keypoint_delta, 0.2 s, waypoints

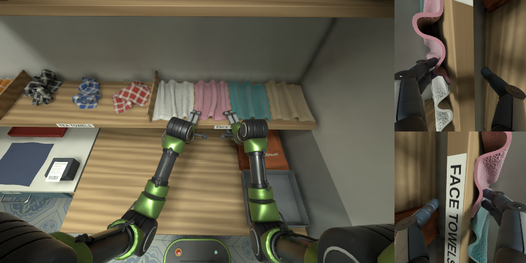R 144 674 530, -28 45 85, -15 -89 43, 79, tips 0 -49 145, 12 48 147, -12 48 147. L -7 674 531, 29 45 84, -15 89 -43, 79, tips 0 49 145, 12 -47 147, -12 -47 147. Base. Head 0 54. Camera 1013, 0 82 58, 100 0 0

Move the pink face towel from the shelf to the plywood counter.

R500501501500505496498497501t500500500i500500500m500500500 L499502501502504496503497501t500500500i500500500m500500500 B500500500 E504500
